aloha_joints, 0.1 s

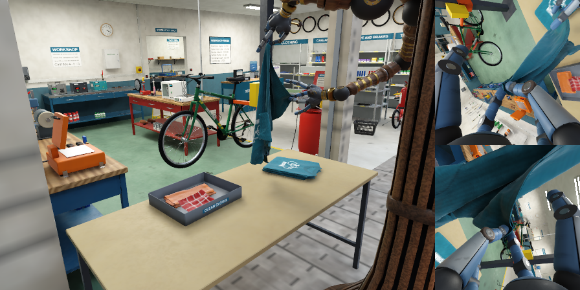R joints 74 65 -134 121 128 51 -7, 681 -221 534, 96 22 -14, 26 -87 43, 0, tips 0 -10 182, 115 0 177, 0 8 183, -115 0 177. L joints 25 103 -86 111 61 -75 105, 752 -83 853, 67 -21 -72, -74 -29 -61, 1, tips 0 7 178, 115 0 177, 3 -13 179, -115 0 177. Torso joints 774. Base. Camera -354 1295 789, 72 -63 -29, -66 -75 -3
[0.441, 1.801, -1.500, 1.946, 1.064, -1.301, 1.837, 0.00, 0.000, 0.007, 0.178, 0.115, 0.000, 0.177, 0.003, -0.013, 0.179, -0.115, 0.000, 0.177, 1.300, 1.140, -2.338, 2.108, 2.236, 0.895, -0.125, 0.00, 0.000, -0.010, 0.182, 0.115, 0.000, 0.177, 0.000, 0.008, 0.183, -0.115, 0.000, 0.177, 0.774, 0.000, 0.000, 0.000]

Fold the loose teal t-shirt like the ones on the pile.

[0.508, 1.793, -1.493, 1.991, 1.072, -1.255, 1.765, 0.00, 0.000, -0.021, 0.157, 0.115, 0.000, 0.177, 0.000, 0.029, 0.145, -0.115, 0.000, 0.177, 1.304, 1.234, -2.333, 2.124, 2.237, 0.780, -0.087, 0.00, 0.000, 0.025, 0.155, 0.115, 0.000, 0.177, 0.000, -0.044, 0.142, -0.115, 0.000, 0.177, 0.773, 0.000, 0.000, 0.000]
